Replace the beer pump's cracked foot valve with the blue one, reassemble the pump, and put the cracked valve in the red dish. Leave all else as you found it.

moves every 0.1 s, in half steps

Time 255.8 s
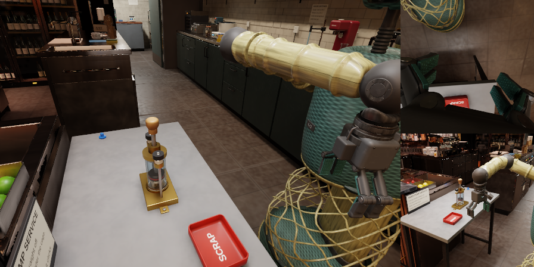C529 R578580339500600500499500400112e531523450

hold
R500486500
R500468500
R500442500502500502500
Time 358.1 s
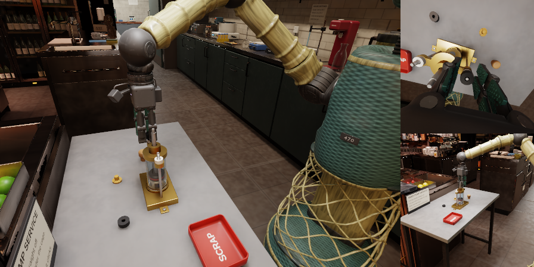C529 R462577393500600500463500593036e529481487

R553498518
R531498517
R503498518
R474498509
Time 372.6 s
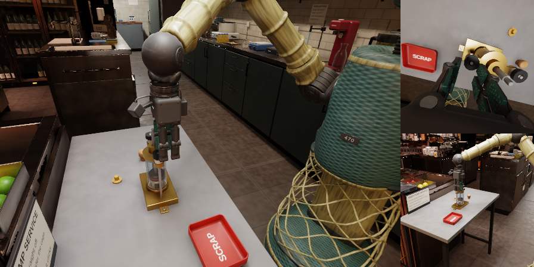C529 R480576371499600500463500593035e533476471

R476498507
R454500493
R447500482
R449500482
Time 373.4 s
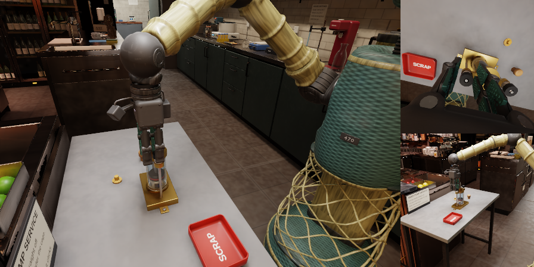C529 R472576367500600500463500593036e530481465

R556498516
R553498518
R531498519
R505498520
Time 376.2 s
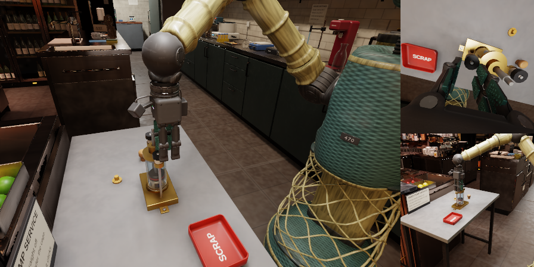C529 R480576371499600500463500593035e534476470

R476498509
R456500493
R445500482
R449500480
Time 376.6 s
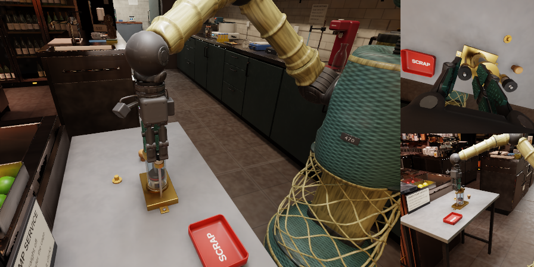C529 R472576369500600500463500593035e531480468

R471500479
R493500478
R509500484
R512498494
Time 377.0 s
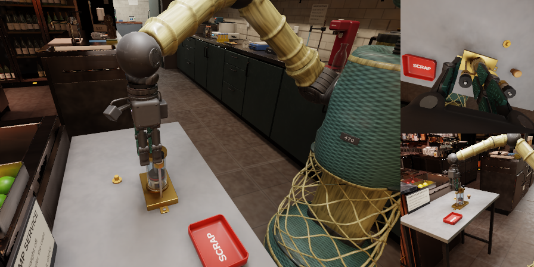C529 R470576367500600500463500593035e530482464

R510498504
R506498508
R518500511
R530500515
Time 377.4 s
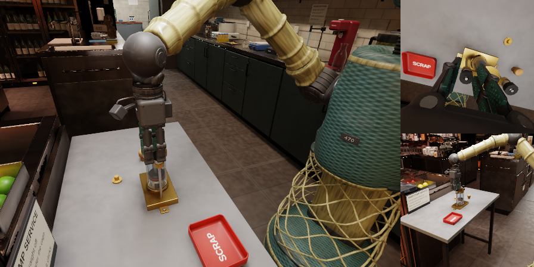C529 R473576368500600500463500593035e531480466

R524498513e503492520
hold
hold
R500502498
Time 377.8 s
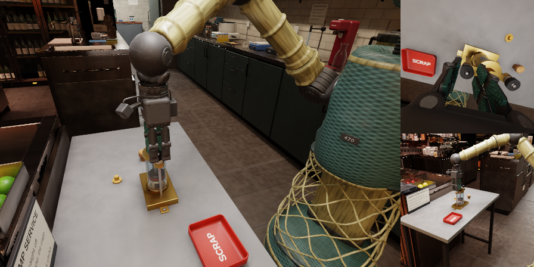C529 R475576369500600500463500593035e531479468

R502498498500502500465
R500498498500504500500
R498500498500510500500
R498500498500532500500
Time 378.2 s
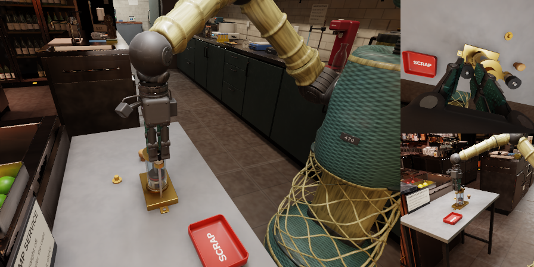C529 R475576369500600500469500595025e531479468

R498500498500556500500
R498500498500566502500
R498500498500568502500
R498500498500572502500
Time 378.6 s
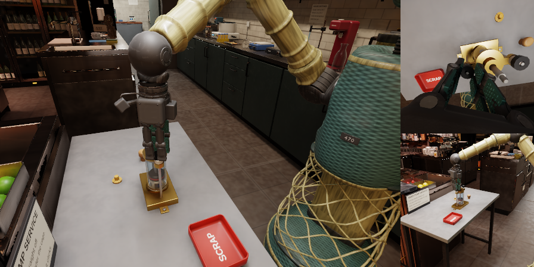C529 R475576369500600500516500599025e536475463

R498500498500574502500
R498500498500558502500
R498500498500540502500
R500500500500492500500
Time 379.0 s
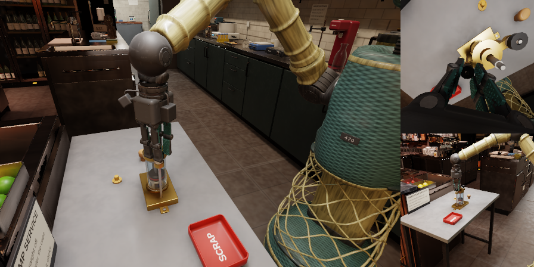C529 R475576369500600500548500588025e541472458

hold
hold
hold
hold
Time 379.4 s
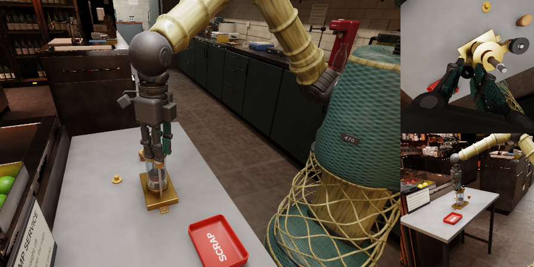C529 R475576369500600500540500592025e540472459

R500500498500500500511
R500498498
hold
R500494500
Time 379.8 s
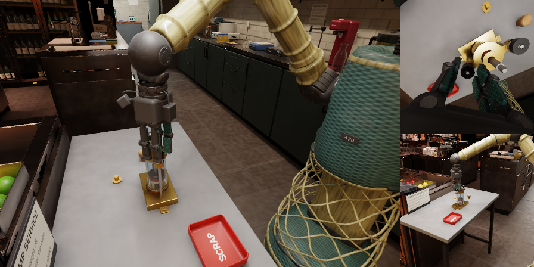C529 R475576369500600500540499591036e540472459

R500480500
R500460500
R500434504
R498418512
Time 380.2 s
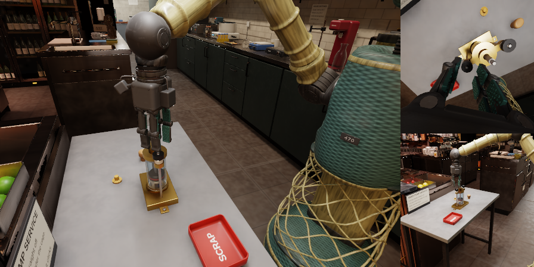C529 R474566370500600500540500592036e542470461

R485438544
R470470575500500500503
R463494593
R465502591
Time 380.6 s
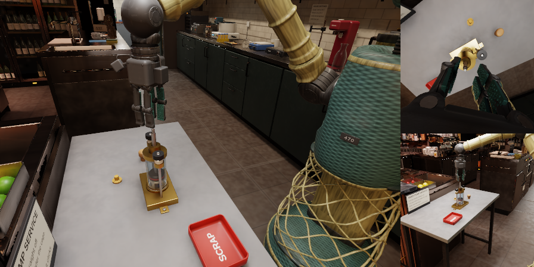C529 R468560386500600500540500591039e543467472

R474518569
R483536545
R489556524
R498562508
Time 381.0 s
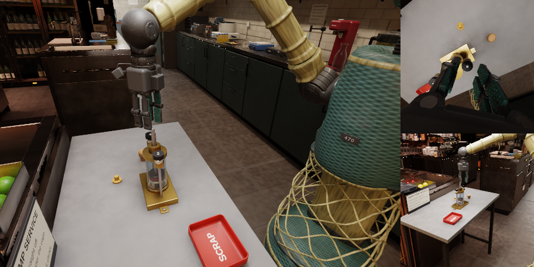C529 R465569394500600500540500592039e540469479

R502554500
R502542498
R500520498
R500506500
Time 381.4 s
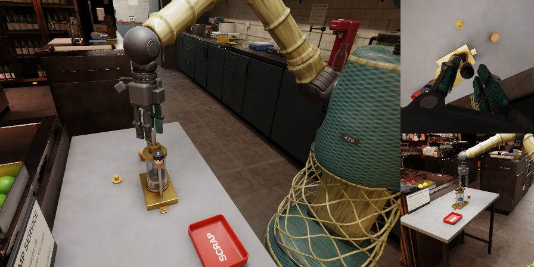C529 R465576394500600500540500592039e537471478

hold
hold
R502500498500504500461
R502500498498512500500
R502498500498534500500
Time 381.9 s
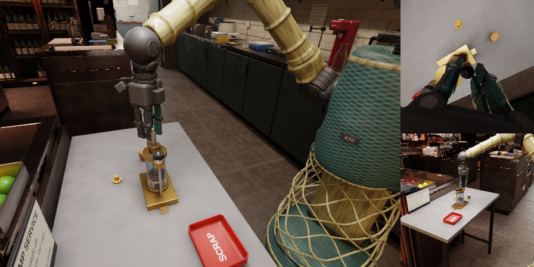C529 R465576394500600500544500590026e538471478

R500498500500558500500
R500498500500572502500
R502500498500474500500
hold
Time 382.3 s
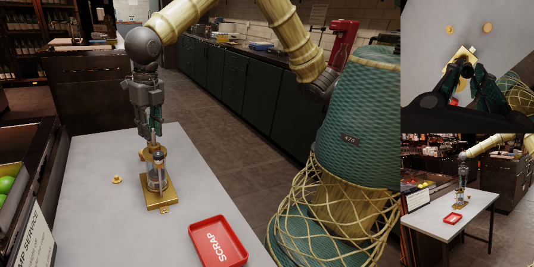C529 R465576394500600500561500579026e540469475

R500500500
hold
hold
R500498500500498500511
